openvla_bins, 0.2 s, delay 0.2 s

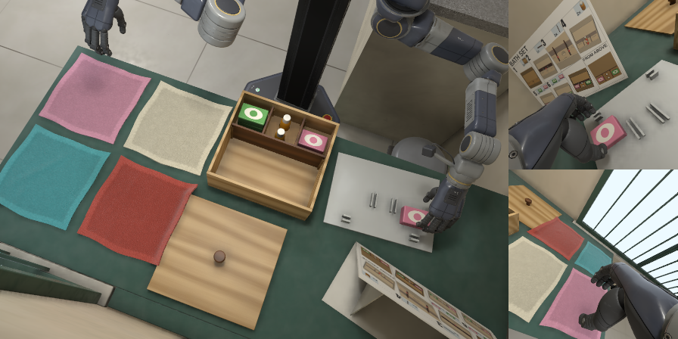R -366 -339 1055, -7 35 93, -40 85 -35, 62, tips 15 8 125, 21 85 125, 4 86 125, -12 86 122, -28 89 109. L 466 116 1105, -7 35 94, 33 -88 35, 60, tips 15 -9 124, 21 -84 125, 4 -84 125, -13 -85 122, -27 -86 109. Base. Camera 1130, 7 -36 -93

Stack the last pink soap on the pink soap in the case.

128 128 128 128 128 128 166 128 128 128 128 128 128 128 128 128 128 128 128 128 128 128 127 133 142 128 128 128 160 128 128 128 128 128 128 128 128 128 128 128 128 128 128 128 128 128 128
